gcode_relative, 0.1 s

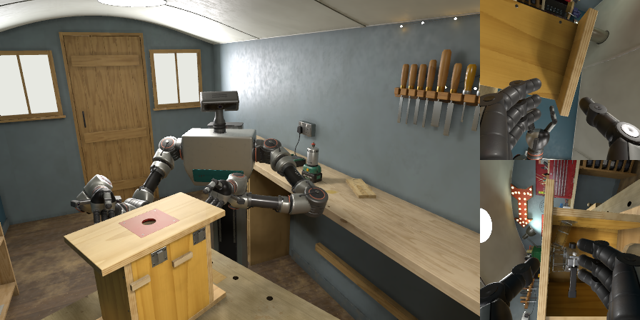R 810 -196 263, 80 59 -5, 6 -16 -98, 49, tips 0 -36 144, 23 31 146, 0 31 146, -23 31 146. L 651 68 256, 94 -34 10, -2 23 97, 50, tips 0 35 145, 23 -33 147, 0 -33 147, -23 -33 147. Base. Camera 1641 340 720, -94 -14 -30, -14 99 -2

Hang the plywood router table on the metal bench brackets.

T1 G91 G1 X6.8 Y6.3 Z4.6 A2.1 B0.5 C0.0 S47.9
T1 M100 (thumb) 0.0 -2.2 0.4
T1 M100 (index) 0.0 3.2 -0.3
T1 M100 (middle) 0.0 3.2 -0.3
T1 M100 (ring) 0.0 3.2 -0.3
T2 G91 G1 X13.9 Y12.7 Z6.9 A2.8 B0.6 C3.2 S49.9
